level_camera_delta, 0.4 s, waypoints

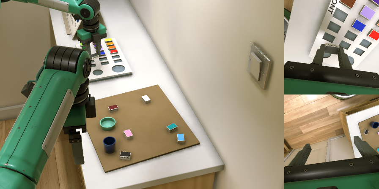R -150 646 651, 0 100 0, -13 0 99, 110. L -210 896 1414, 1 100 0, 83 0 56, 33. Camera 974, -1 62 79, 100 1 0

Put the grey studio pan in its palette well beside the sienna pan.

R500500500 L466518567501533501492
